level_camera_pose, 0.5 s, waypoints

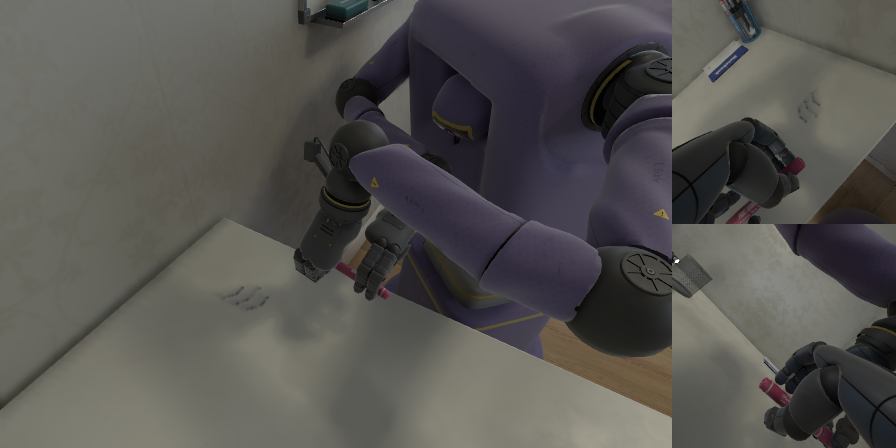R 72 465 373, -40 80 -44, -41 -59 -70, 29, tips 17 18 106, 26 62 106, 7 62 106. L 4 454 416, 19 89 42, 55 -45 70, 7, tips 17 -29 105, 26 -52 106, 7 -52 106. Camera 1295, 3 68 73, 100 -4 0
R518616343460580456459441430029t500500500i500500500m500500500 L501614354519589542555455570007t500500500i500500500m500500500

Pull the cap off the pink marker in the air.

R518616343460580456459441430014t500508500i500491501m500491501 L501614354519589542555455570000t504468483i500523487m500513494
